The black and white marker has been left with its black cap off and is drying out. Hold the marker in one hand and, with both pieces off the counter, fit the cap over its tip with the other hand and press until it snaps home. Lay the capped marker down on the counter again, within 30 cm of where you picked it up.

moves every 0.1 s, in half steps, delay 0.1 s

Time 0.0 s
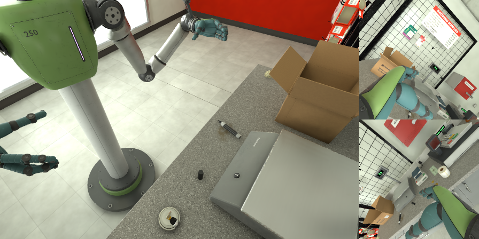C547 R425581315585520549542530414096t515488623i521606624m504606625r487607622l472604602e312624329 L526583440488505401404525513096t515512623i521394624m504394625r487393622l472396602e453649474

hold
Lm500502500
Li498500500m500519499r500511501l500502501
Li496500500m500544485r500542494l502524507
Li495500500m502555462r502563467l506554496
Lm502540457r503550448l507561468
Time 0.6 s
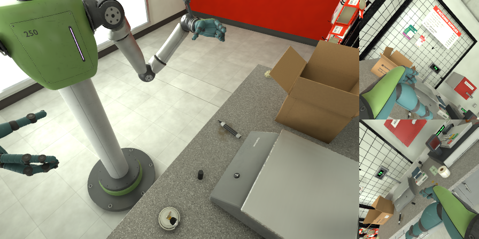C547 R425581315585520549542530414096t515488623i521606624m504606625r487607622l472604602e312624329 L526583440488505401404525513080t515512623i517394624m504440609r488438613l474424609e453649474

Li498500500m502517470l505538455
Lm501504487l501511465
Lm500501494l500500486
Lm500500495r500500498l500498495
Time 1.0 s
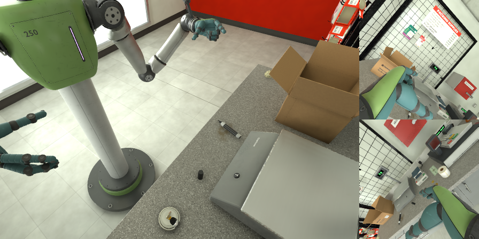C547 R425581315585520549542530414096t515488623i521606624m504606625r487607622l472604602e312624329 L526583440488505401404525513072t515512623i515395624m506457578r490461570l478462563e453649474

Rm500498500 Lr500499496l500499497
Ri498500500m500481499r500489501l500498501
Ri496500500m500456485r500458494l502476507 Lr500500498
Ri495500500m502445462r502437467l506446496 Lr500500499
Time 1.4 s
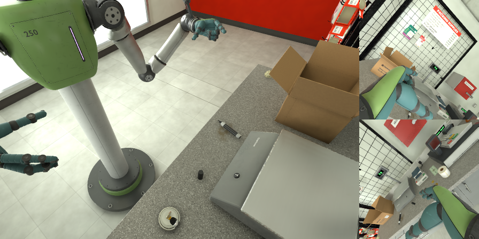C547 R425581315585520549542530414091t515488623i519605624m504583622r487589622l472597606e312624329 L526583440488505401404525513072t515512623i515394624m506456574r490460567l478461560e453649474

Rm502460457r503450448l507439468
Ri498500500m502483470l505462455
Rm501496487l501489465
Rm500499494l500500486
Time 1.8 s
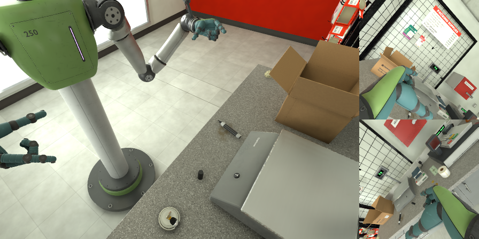C547 R425581315585520549542530414072t515488623i516605624m506544579r490539571l479537566e312624329 L526583440488505401404525513072t515512623i515394624m506456574r490460566l478461560e453649474

Ri500499500m500500495r500501495l500502494
R505504504498502499500t500506501i500494501 L501504492504496501500t500494501i500505501
R514512509498506499500t500511501i500489501 L504512478509492505500t500489501i500511501
R522520516496510501500t500512501i500486501 L509522463516488508500t500488501i500512501
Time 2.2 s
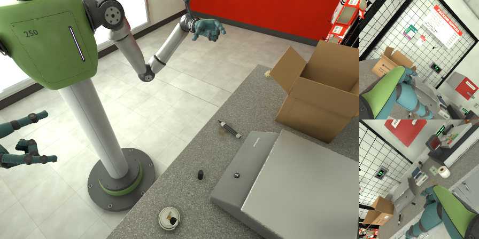C547 R426583316586520547540530413062t515494624i516598625m506544574r490540567l478539560e313625330 L527584437491508401403523511063t515506624i515401625m506456574r490460566l478461560e452649474

R527526520494514500500t500513500i500486500 L512530449521482512500t500487500i500513500
R532530524494518500500t500512500i500487500 L512532443523478513500t500488500i500513500
R539534529494520500500t500513500i500487500 L511534438525478513500t500487500i500513500
R542536530492520499500t500513500i500488500 L514534437527478514500t500487500i500513500e506502483
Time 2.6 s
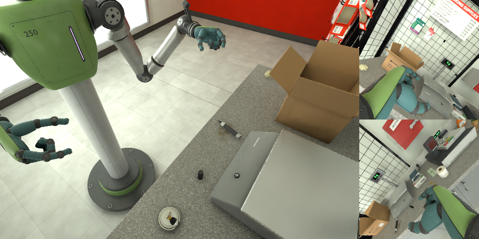C547 R433589320591522535529525408038t515509624i516581625m506544574r490540566l479539560e320632335 L530592426503524403401513500039t515491624i515418625m506456574r490460566l478461560e450650474

R544538533490522499500t500511500i500495500 L515534435527478514500t500489500i500507500
R542538530491522501500t500508500i500496500 L514534437528478512500t500492500i500505500
R544538533491522501500t500505499i500492499m500500499r500500499l500500499 L516536438528476512500t500498500i500503500
R544540531490522499500t500499500i500498500m500500501 L516536438527476514500t500498500
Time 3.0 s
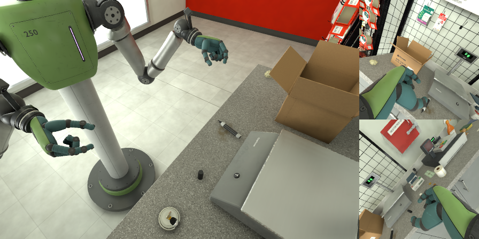C547 R443597327595524518514519403022t515521624i516572625m506544574r490540566l478539560e332642346 L534600412515544412401505485023t515480624i516426625m506457574r490460566l478461560e454650468

R544540531490522499500t500503500i500497500m500500501e549536566 L515534435527476514500t500494499i500507499m500500499r500500499l501500499
R544538531491522501500t501514498i501488498m500500498r500500498l501500498e548528562 L516534438527478514500t500499500i500501500m500500501r500500499l501500500
R542538530491522501500t500501500i499501500m500500499r500500501l501500501e540518544 L516534438525478513500t500494499i500506499m500500499l500500499
R544538531492522499500m500500501r500500501e531506520 L516536438526478511500t500502500i500498500m500500501r500500501l500499500
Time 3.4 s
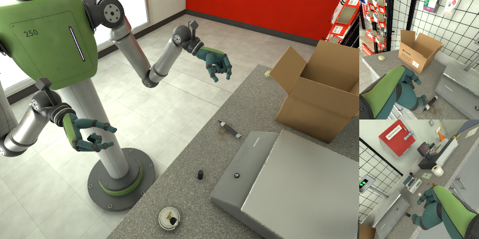C547 R454607334597524498495511401014t515527624i516567625m506543573r490540565l479539559e341648359 L538610397524564427406498467016t515475624i516431625m506457574r490460566l479461559e461648457

R544538531492522499500i499508501e531498503 L515536435528478512500l500499500
R543538528492522499500m500500501e536496500 L517538436527476514500l500500501
R541536527492520499500e540500514 L517542436527476514500i499498501
R536532525492518499500e539504529 L516548438525478513500
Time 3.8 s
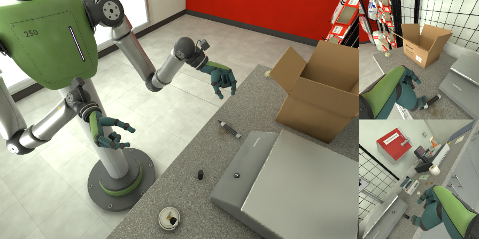C547 R462614339596522483482506402021t515522624i515572625m506543575r490540566l479539560e349648361 L541618385528578444412497452021t515478624i516428625m506457575r490460567l478461560e468643444

R532530524491516501500 L515554441525478513500
R529526521494514500500 L512556449522480510500
R526520518496512501500 L510556461518484509500
R521516514496510501500 L508550473514488507500
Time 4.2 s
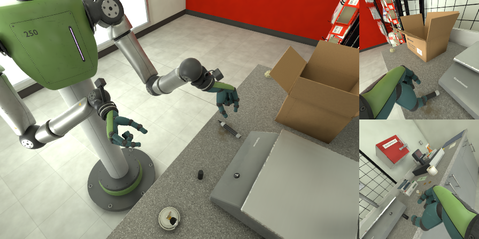C547 R468620343594521472471501404021t515522624i515572625m506543575r490540566l479539560e356649369 L544630375528588462420499440022t515478624i515427626m506457575r490460567l478461560e469640433

R516514510498506499500 L505540480511492506500
R509510505500504500500 L502524488
L501510496502498501500
L500502500
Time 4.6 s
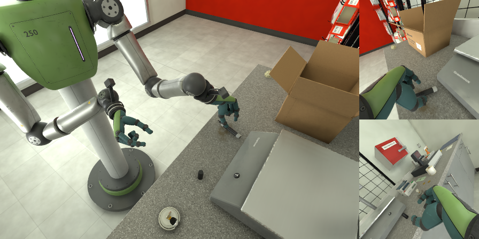C547 R470622344592521468467500405021t515522624i515572625m506543575r490540566l479539560e359649371 L545636372527591468423500436022t515478624i515427626m506457575r490460567l478461560e469639430

hold
R500500500
L500508500
L501522503
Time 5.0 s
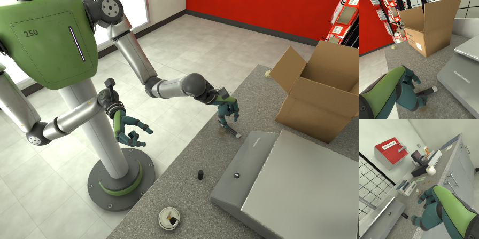C547 R470622344592521468467500405021t515522624i515572625m506543575r490540566l479539560e358649371 L545637372527591468423500436022t515478624i515427626m506457575r490460567l478461560e469639430

L501530503
L502534501e500508519
L502530501500502500500e505506523
L503524503e501504515
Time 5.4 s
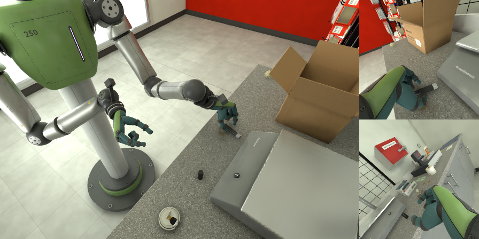C547 R470622344593521468467500405021t515522624i515572625m506543575r490540566l479539560e358649371 L545644373527591467423500437022t515478624i515427626m506457575r490460567l478461560e468641434

L499514502e497504508
L500506500
hold
hold
Li500502500
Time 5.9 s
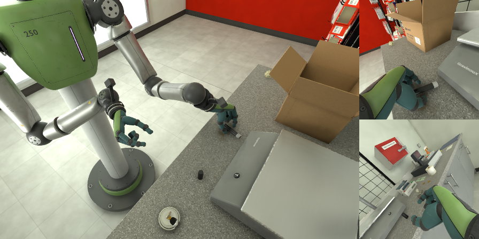C547 R470622344593521468467500405021t515522624i515572625m506543575r490540566l479539560e358649371 L545646373527591467422500437021t515478624i515427626m506457575r490460567l478461560e468641434

L501502498t500496501i500507500
L503504499
L501504498t500496500i500507499
Lt500494500i501507500
Lt500494500
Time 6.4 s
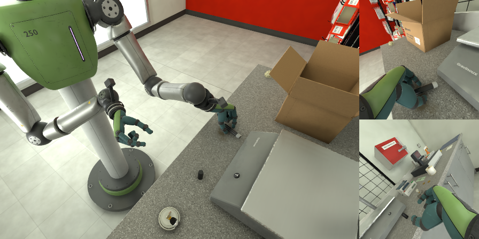C547 R470622344593521468467500405021t515522624i515572625m506543575r490540566l479539560e358649371 L545646372527591467422500437015t515476625i515435625m506457575r490460567l478461560e468641434

L502504501t499494500i500505500
Lt499493500i500506500
Lt499493499i500506500
Lt499492499i501506500
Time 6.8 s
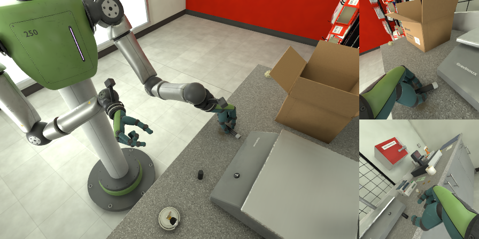C547 R470622344593521468467500405021t515522624i515572625m506543575r490540566l479539560e358649371 L545646372527590467422500437007t516471625i516441626m506457575r490460567l478461560e468641434

Lt500486496i502512495m500500499r500500498l501500499
Lt501475491i504524489m500500497r500500497l501500497
Lt503466485i507532482
Lm500500497r500500497l501500497
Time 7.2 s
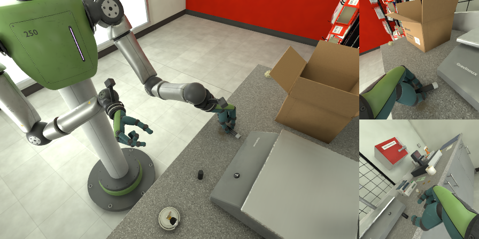C547 R470622344593521468467500405021t515522624i515572625m506543575r490540566l479539560e358649371 L545646372527591467422500437004t516468625i518443626m506457573r490460564l479461558e468641434

Lt503466485i504533482m500500497r500500497l501500497
Li506532483m500500497r500500497
Lm500500497r500500497l500500498
Lm500500497r500500497l500500498
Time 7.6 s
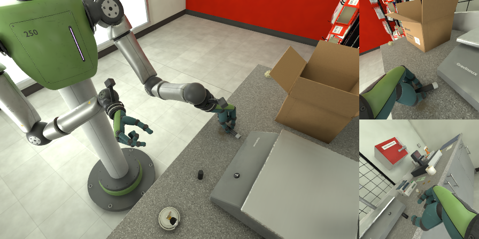C547 R470622344593521468467500405021t515522624i515572625m506543575r490540566l479539560e358649371 L546646372527591467422500437003t516468625i516443626m506456569r491460561l480461555e468641434

L499496502500508500500
L501488503500516500500m500500497r500499498l500499498
L502478501500526500500t503474489i505526488m500500497r499499498
L500474500502532501500t502482494i503518493m500500497l500499498
